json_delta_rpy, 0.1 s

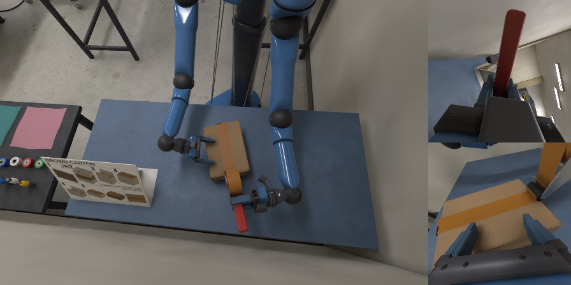R 549 131 123, -38 76 -53, 89 45 0, 94. L 723 330 232, 60 -80 1, -40 -29 87, 26. Base. Camera 782 330 1067, -28 -21 -94, -47 88 -6

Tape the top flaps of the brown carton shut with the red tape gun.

{"left": {"position": {"x": 0.6, "y": 0.2, "z": -1.5}, "grip": 0.00}}
